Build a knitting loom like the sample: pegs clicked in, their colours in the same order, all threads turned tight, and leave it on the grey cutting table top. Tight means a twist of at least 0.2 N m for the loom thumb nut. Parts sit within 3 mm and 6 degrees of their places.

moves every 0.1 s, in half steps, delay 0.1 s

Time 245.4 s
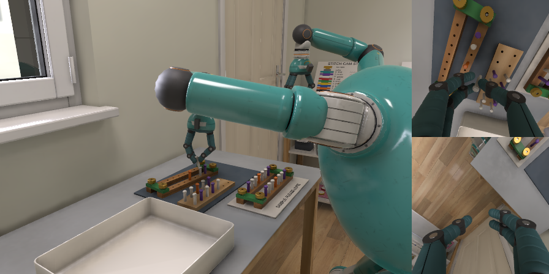C515 R587549565500600500403500475029t500476645i512523647m488523647e658513577 L486586494491599495594507466002t500504643i512483647m488488647e483522424

L471538506499500504500
L490536502
L500520500
L502508500
hold
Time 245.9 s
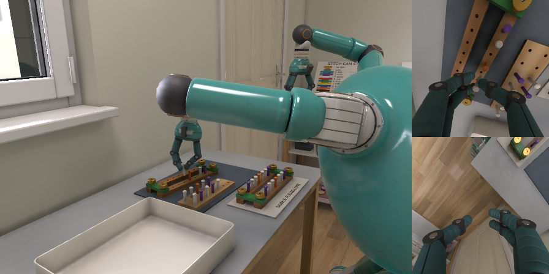C515 R587549565500600500403500475029t500476645i512523647m488523647e658513577 L480593496488599494594509466002t500504643i512483647m488488647e483526425

L500502500
hold
L500500500
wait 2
L502506500496500509500
L504512501493500518500
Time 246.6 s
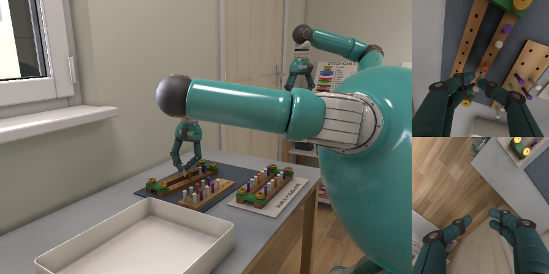C515 R587549565500600500403500475029t500476645i512523647m488523647e658513577 L480594495486599493593511466002t500504643i512483647m488488647e483526426

L504514501493500518500
L502514500496500513500
L502512500497500507500
L500508500
L498504500
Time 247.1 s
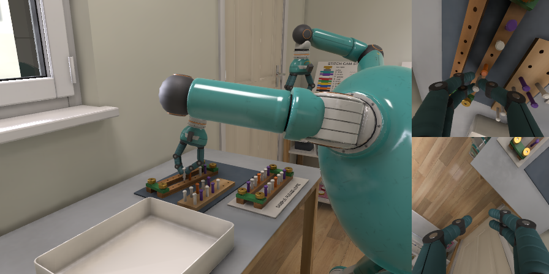C515 R587549565500600500403500475029t500476645i512523647m488523647e658513576 L480597495476597489592519465002t500504643i512483647m488488647e484526429

L500502500
hold
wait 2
L500504500
L502508500
L502510500
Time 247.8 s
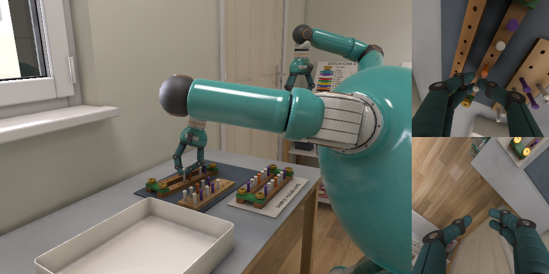C515 R587549565500600500403500475029t500476645i512523647m488523647e658513576 L480598495476597489592519465002t500504643i512483647m488488647e484527429

L500508500
L500506500
hold
hold
L500504500
L500506500
